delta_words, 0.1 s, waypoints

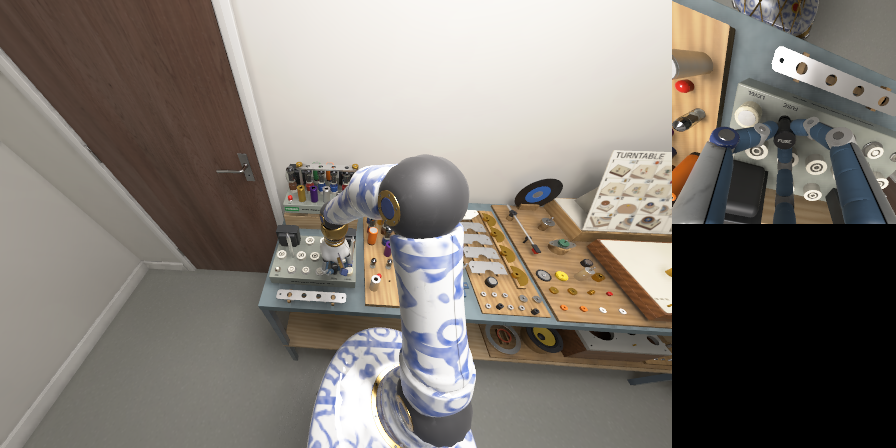R -3 656 398, 0 100 0, -97 0 23, 18, tips 0 -16 145, 15 8 146, -15 10 146. Base. Head 3 48. Camera 1613, 0 74 67, 100 0 0

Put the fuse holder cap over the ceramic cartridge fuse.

R right 1 down 1 cw 16 close 15t500519489i474487483m522485485 B500500500 E501500
